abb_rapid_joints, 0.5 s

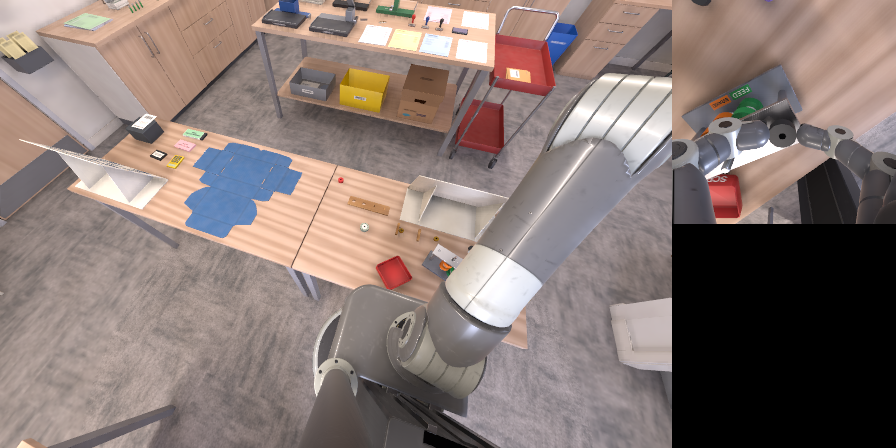R joints 10 38 -29 129 40 27 55, 380 -241 916, -1 -1 -100, -76 -65 1, 24, tips 0 -25 158, 30 122 159, 0 22 160, -30 123 159. Torso joints 871. Base. Camera 1 176 1722, 45 15 -88, 31 -95 0
MoveAbsJ [9.8,38.0,-29.3,129.2,39.9,27.5,54.6], vmax, fine, tool0;
g_MoveTo 23.7;
Set_thumb [0.0,-25.3,158.0];
Set_index [30.3,122.4,158.9];
Set_middle [0.0,21.7,159.9];
Set_ring [-30.3,122.6,158.9];
Set_torso [871.5];
Set_base [0.0,0.0,0.0];

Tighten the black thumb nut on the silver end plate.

MoveAbsJ [-2.6,44.2,-43.7,129.1,53.3,37.9,97.6], vmax, fine, tool0;
g_MoveTo 3.3;
Set_thumb [0.0,-13.5,152.3];
Set_index [30.3,109.8,168.8];
Set_middle [0.0,5.4,152.5];
Set_ring [-30.3,110.6,168.8];
Set_base [0.1,0.0,0.0];
